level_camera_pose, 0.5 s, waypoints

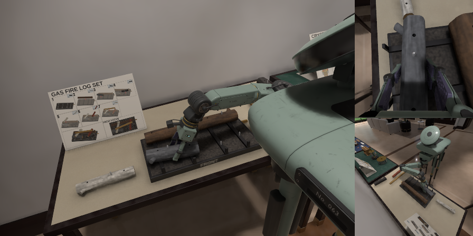R -89 644 692, -47 88 -6, -13 0 99, 53. Base. Camera 711, -7 57 82, 99 12 0
R478661423453588494487500599053 B500500500

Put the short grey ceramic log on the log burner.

R478661423453588494487500599076
